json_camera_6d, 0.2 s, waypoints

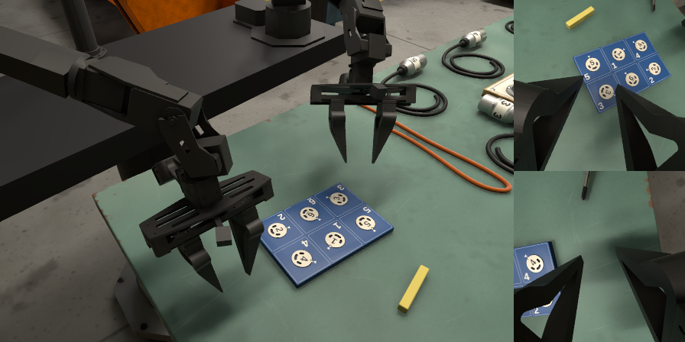R -32 124 455, 21 89 41, -81 39 -43, 38. L 154 -24 564, -3 100 2, -99 -3 10, 38. Camera 444, -2 -75 -66
{"right": {"position": [-0.032, 0.124, 0.455], "rotation": [0.544, 0.237, -0.805, -0.811, 0.393, -0.433], "gripper": 0.038}, "left": {"position": [0.154, -0.024, 0.564], "rotation": [-0.100, 0.016, -0.995, -0.995, -0.030, 0.100], "gripper": 0.038}}

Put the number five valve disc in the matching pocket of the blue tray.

{"right": {"position": [-0.032, 0.124, 0.455], "rotation": [0.546, 0.236, -0.804, -0.811, 0.393, -0.435], "gripper": 0.038}, "left": {"position": [0.148, -0.064, 0.611], "rotation": [-0.048, 0.018, -0.999, -0.999, -0.023, 0.048], "gripper": 0.038}}
